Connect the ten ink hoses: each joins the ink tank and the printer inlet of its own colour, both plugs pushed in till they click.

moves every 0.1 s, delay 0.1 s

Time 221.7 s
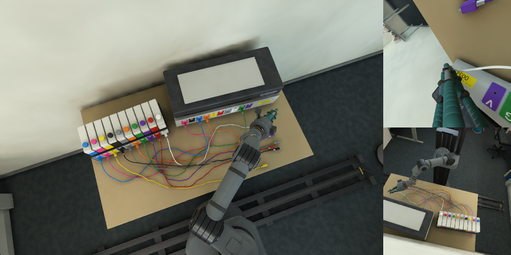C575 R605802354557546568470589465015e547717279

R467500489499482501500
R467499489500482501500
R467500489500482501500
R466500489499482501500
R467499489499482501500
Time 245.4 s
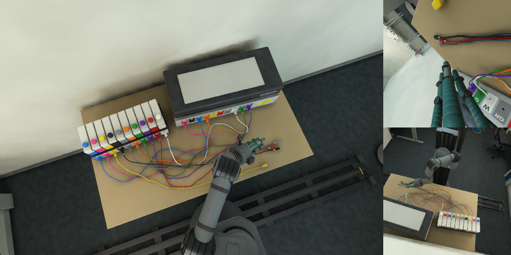C575 R588806312581544540460590481027e525716271

R507513489500517499500
R508516493500516500500
R509517496500514500500
R508515499500511500500
R505509500500506500500
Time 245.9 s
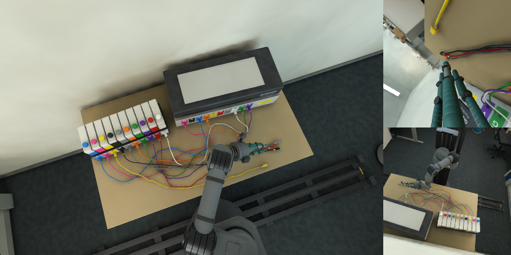C575 R592814308589544516457590492027e522726279

R501502500500502501500
hold
R500500499500500500500
hold
hold
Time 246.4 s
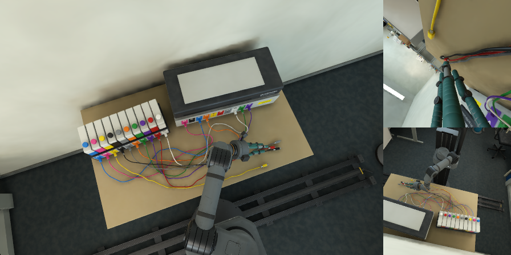C575 R592815308589544514457590493027e522726280

R509500501
R518500501
R522502501
R521504502
R518505502500500500500
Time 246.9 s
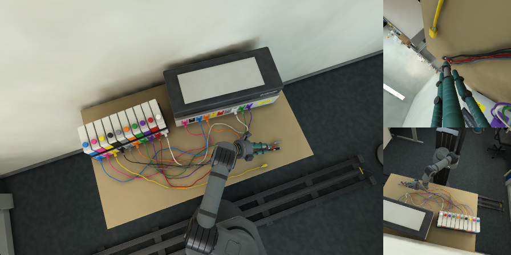C575 R601816309589544514457590493027e529728280

R515507501
R509510501
R504512501
R500508501
R500505499500500500473
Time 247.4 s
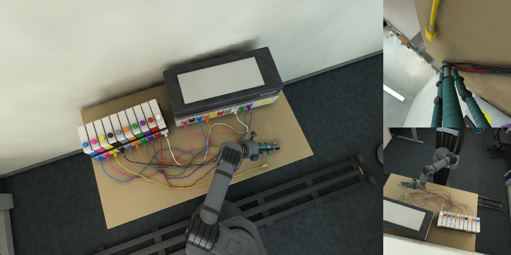C575 R605820310589543514457590493027e533732281

hold
R501504497
hold
hold
hold
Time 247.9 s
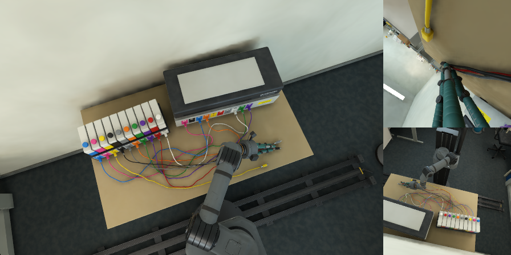C575 R605820310589543514457590494016e533733281

hold
hold
hold
hold
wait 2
R497488497499497501500
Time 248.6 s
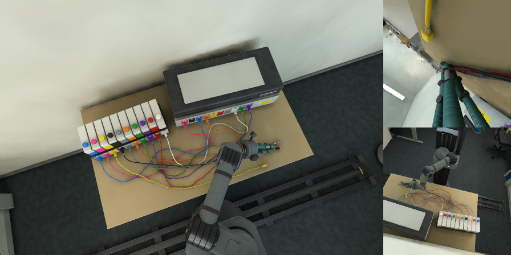C575 R605820310589543515457590494015e533733281

R493473498499492501500
R487463503500486500500
R482465505500484500500
R477474509500483500500
R474485511500482499500
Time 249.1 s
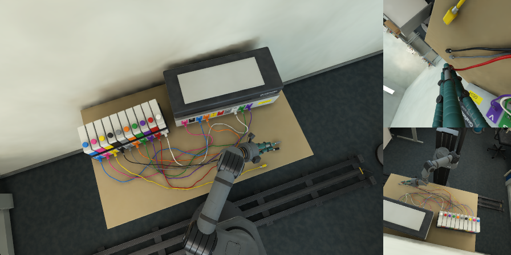C575 R597804311582545536459590482015e531714271

R472493513500482499500
R471496513501482500500
R470498513500481500500
R470499513500481500500
R470499513500482501500
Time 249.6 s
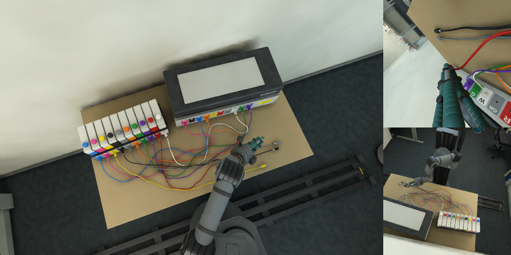C575 R583802317567544560468590470015e530711264

R469499513500481501500
R470499513500481500500
R470499513500481500500
R470499512500481500500
R469499512500481500500
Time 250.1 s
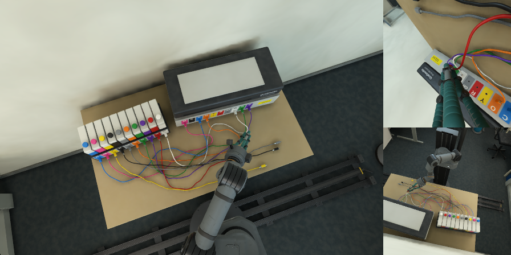C575 R564801325539544581481590460015e533710261

R469499512501481500500
R470499512500482500500
R473500513500482501500
R474501514500482501500
R477503515500482500500
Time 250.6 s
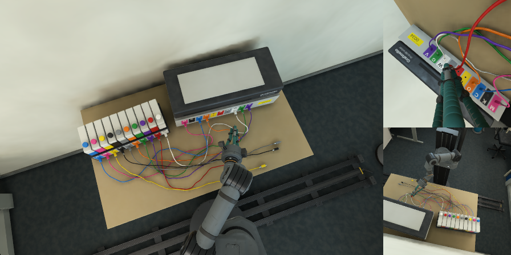C575 R548801332510544589495590457015e538710261

R481506517500483500500
R485508518500484500500
R489509519500486500500
R493510518500488500500
R496510516500490500500
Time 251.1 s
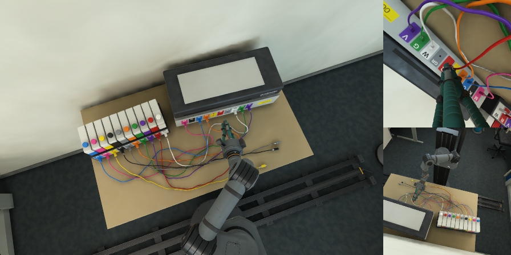C575 R540805342485543589508590457015e544716266

R498506509500494500500
hold
hold
hold
hold
